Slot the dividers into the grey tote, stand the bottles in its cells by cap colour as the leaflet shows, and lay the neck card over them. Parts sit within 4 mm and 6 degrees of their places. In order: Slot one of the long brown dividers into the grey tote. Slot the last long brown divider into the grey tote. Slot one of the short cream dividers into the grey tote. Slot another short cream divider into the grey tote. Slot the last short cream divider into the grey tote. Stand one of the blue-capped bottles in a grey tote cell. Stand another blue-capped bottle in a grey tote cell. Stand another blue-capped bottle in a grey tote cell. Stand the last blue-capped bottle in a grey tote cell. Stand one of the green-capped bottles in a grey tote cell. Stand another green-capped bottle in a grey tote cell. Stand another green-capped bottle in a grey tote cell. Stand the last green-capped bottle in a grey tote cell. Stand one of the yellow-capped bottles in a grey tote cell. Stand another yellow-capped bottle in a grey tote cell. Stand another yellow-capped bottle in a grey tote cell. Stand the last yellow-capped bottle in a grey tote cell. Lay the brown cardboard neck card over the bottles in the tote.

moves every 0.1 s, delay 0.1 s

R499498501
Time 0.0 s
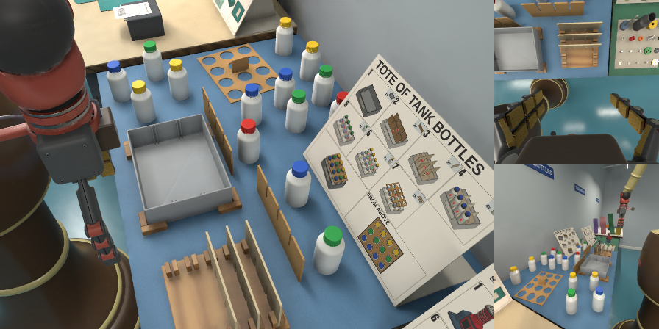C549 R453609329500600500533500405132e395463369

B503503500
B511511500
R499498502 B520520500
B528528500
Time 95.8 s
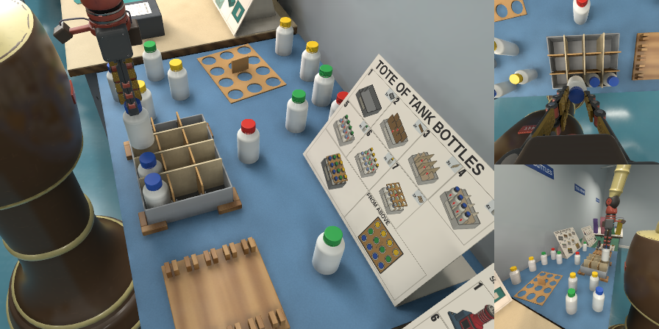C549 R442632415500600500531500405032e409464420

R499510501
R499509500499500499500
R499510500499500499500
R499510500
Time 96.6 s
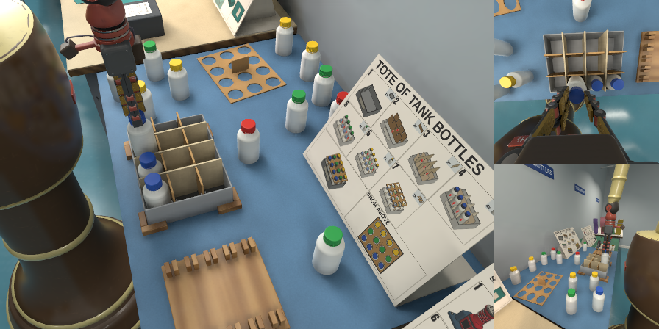C549 R442641415501600499531499405032e417472419

R499514500
R498520500e521519497
R498523500e521521498
R500523500
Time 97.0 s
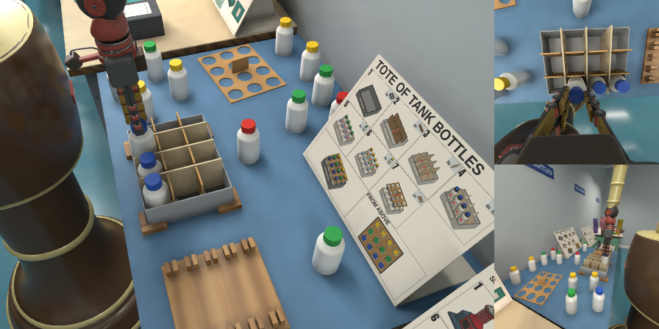C549 R441648415501600499531499405032e422476419

R498519500
R498511500500499499515
R498506500500500499514
R499503500
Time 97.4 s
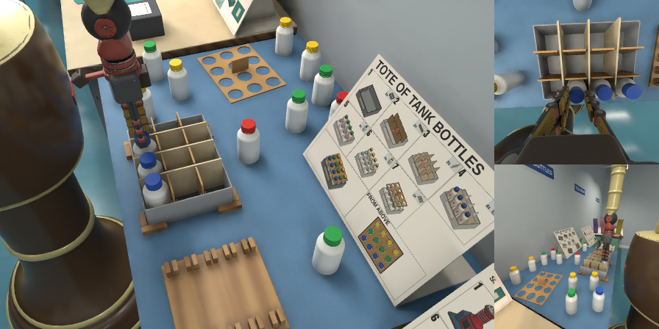C549 R442657415501600499532499405032e425485418

R500500500500500500500
hold
hold
R498499500
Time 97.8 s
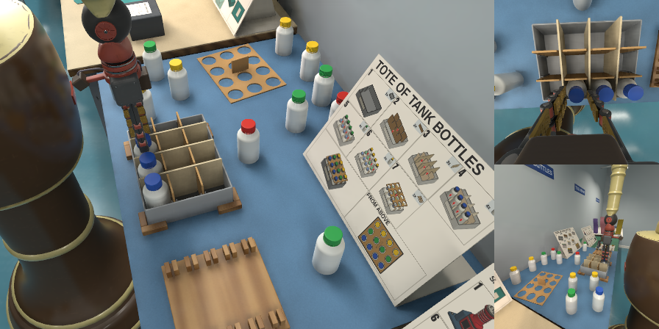C549 R442657415502600499531498405046e425485418

hold
hold
hold
R499488500
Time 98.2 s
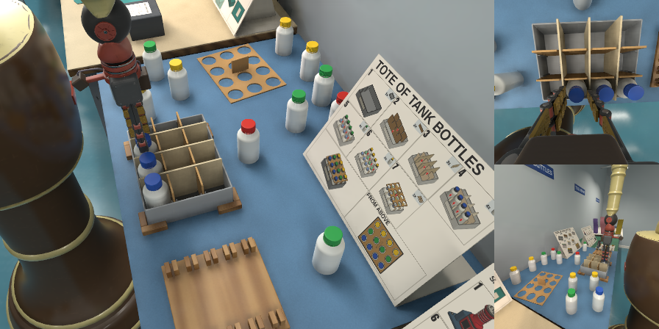C549 R442657415502600499531499405046e425485418

R498478503
R492475516e490478514
R484479532500500500503e483482526
R479485543e481487533
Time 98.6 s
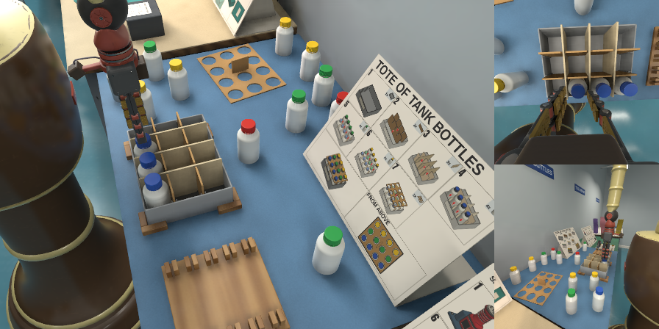C549 R440650420502600499531498405046e419477424

R477491548501500501504
R476496549501500501500
R477500548
R476501548
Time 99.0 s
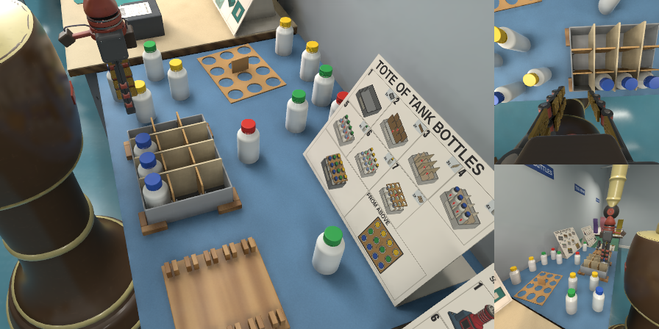C549 R433646437501600498531498405050e412475435

R475501548502500501504
R475502548
R476503548
R476503548
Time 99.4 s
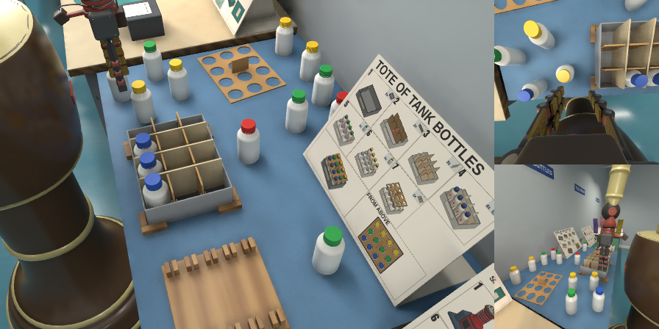C549 R423647460501600498531498405054e403476453

R475502548
R475502546
R477501542
R483501532
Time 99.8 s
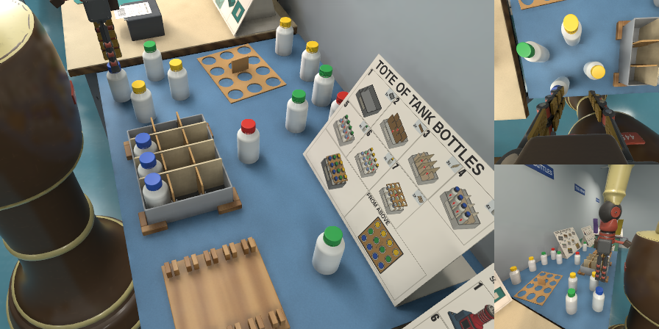C549 R414648480501600498531498405054e396477465

R489500521502500502500
R494500510
hold
R498499499
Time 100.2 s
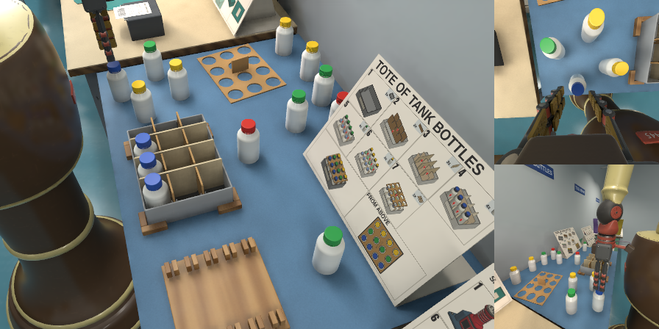C549 R411648489500600499531499405054e396478470

hold
hold
hold
hold
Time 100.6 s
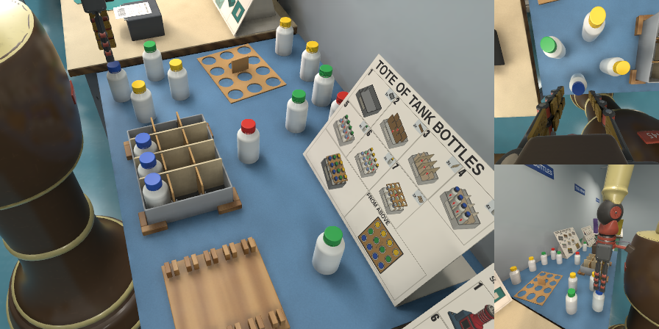C549 R410648489500600500531500405054e395478470

hold
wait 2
R500498498
hold
hold
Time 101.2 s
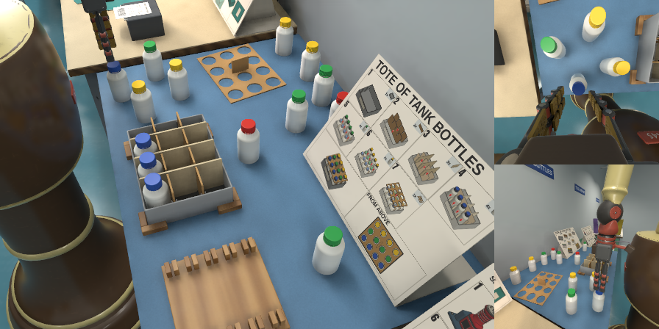C549 R411648488500600500531500405054e395478469

hold
R500505497
R501511496
R501515496
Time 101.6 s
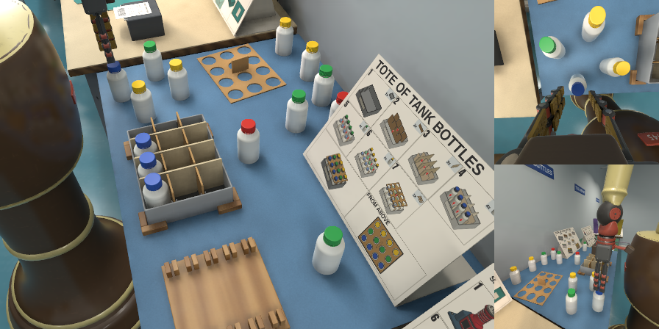C549 R411651488500600500531500405054e397480471

R501515497500499499471
R500514497
R499512498
R499506499
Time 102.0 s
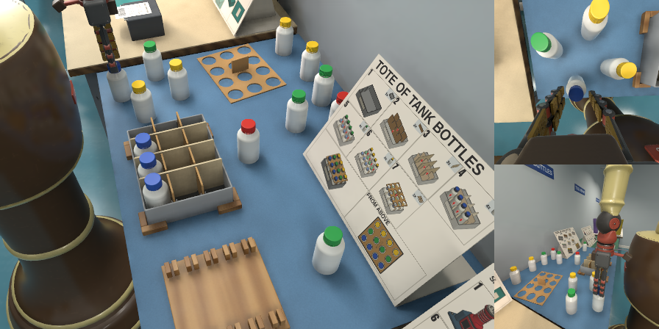C549 R411658487500600499532499405053e400486474

hold
hold
hold
hold
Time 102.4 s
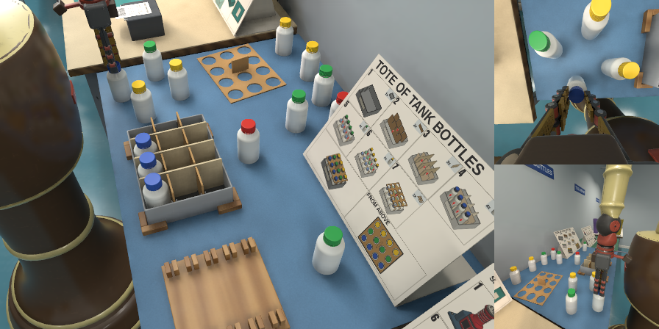C549 R411658487500600500532500405032e400486474

hold
R500488499501500500492e496492494
R500476498e489482485
R501462496
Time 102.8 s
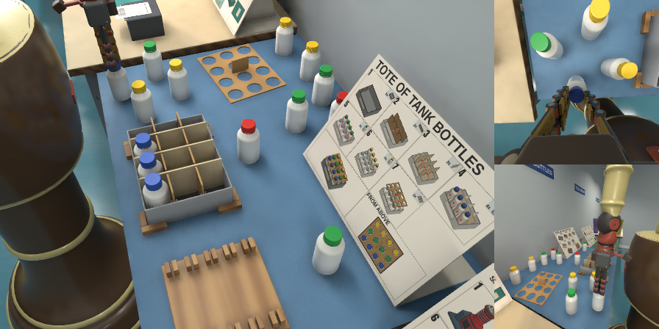C549 R411655488501600500532500405032e399485473

R501454493
R505451488
R509453480
R514460470
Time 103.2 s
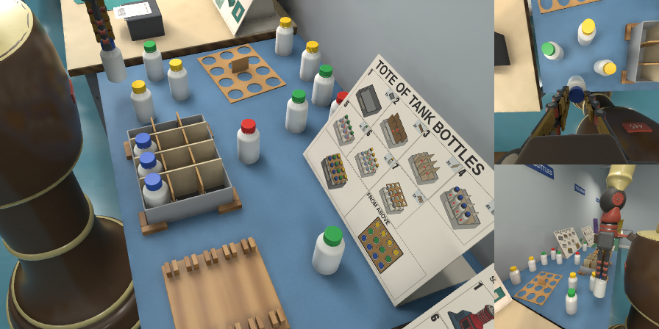C549 R413634482501600502532501405032e388467455

R518468462498501500500
R520480456
R522489452
R523497450
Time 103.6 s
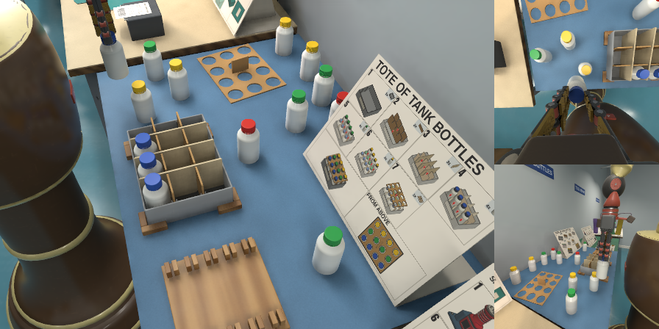C549 R420625468500600501531501405032e385461444

R523501450
R522504450
R521505450
R520507452
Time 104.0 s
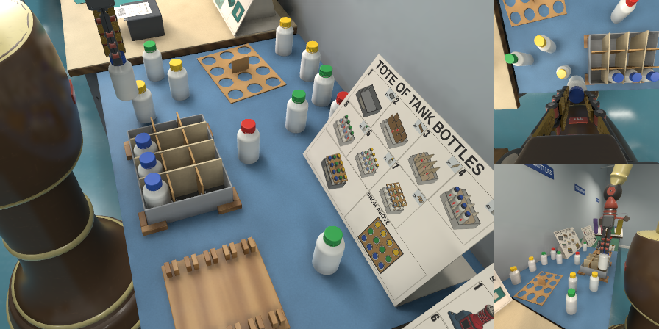C549 R430627445500600502531502405032e391461434

R519509456
R514510467
R508509479
R503505490
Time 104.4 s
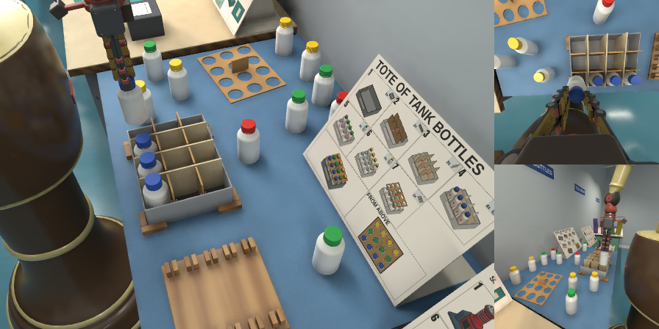C549 R436631431500600501531501405032e398465428

R501502496
hold
hold
hold
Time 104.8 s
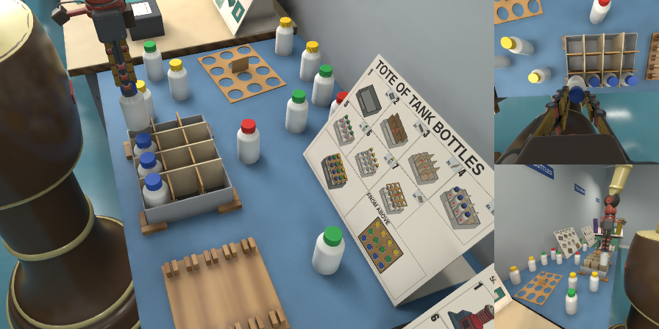C549 R437632430500600500531500405032e399465428

hold
hold
R499499500
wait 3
R499503500
R499508500
R498510500500500499500
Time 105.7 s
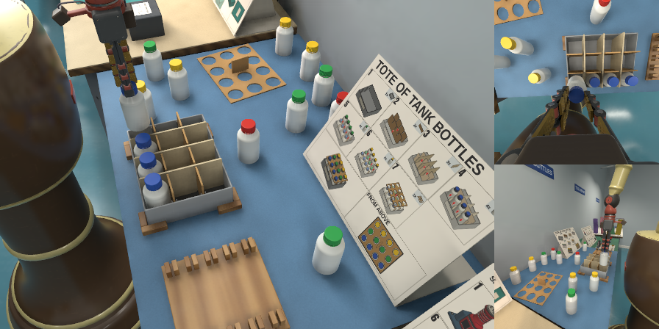C549 R437632430500600500531500405032e400466428

R498510500
R498509500
R499509499
R499509499
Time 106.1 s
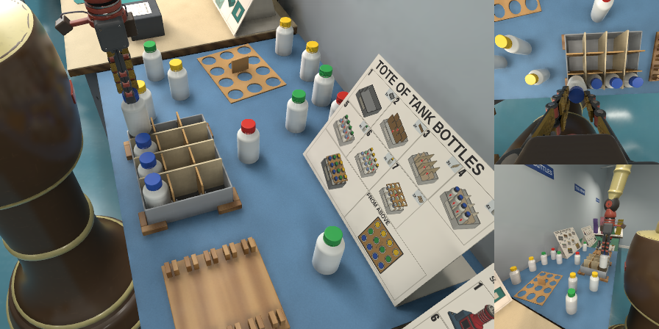C549 R436638430501600500531499405032e405470429

R499510499
R500509500
R499510500
R499515499
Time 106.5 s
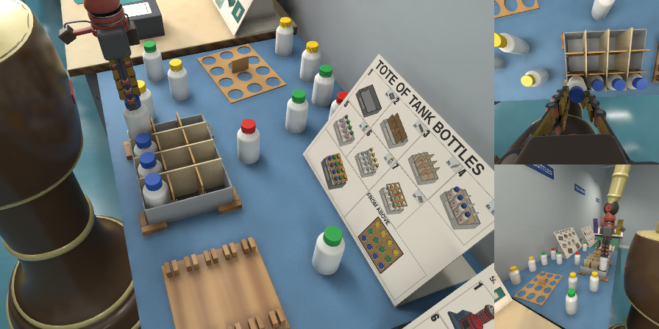C549 R437642430501600500531499405032e408472429

R499520499
R499523499
R499522500
R498518500
